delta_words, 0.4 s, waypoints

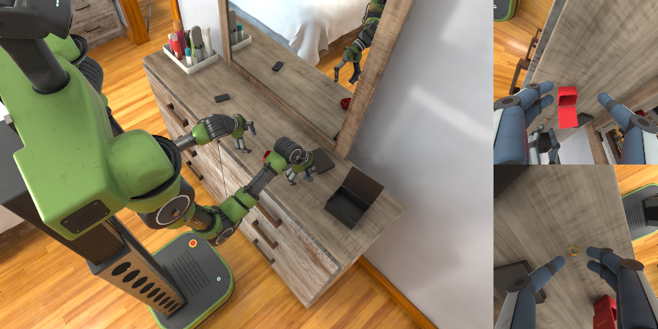R 184 1039 623, 0 100 0, -94 0 -33, 32, tips 0 -25 146, 12 24 147, -12 24 147. L -9 996 783, 42 91 8, 35 -24 91, 65, tips 0 42 145, 12 -40 147, -12 -40 147. Camera 2055, -2 83 56, 100 2 0

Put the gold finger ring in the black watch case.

R left 1 down 27 away 1t500500500i500500500m500500500 L down 1 tipaway 0 open 1t500501500i500500500m500500500
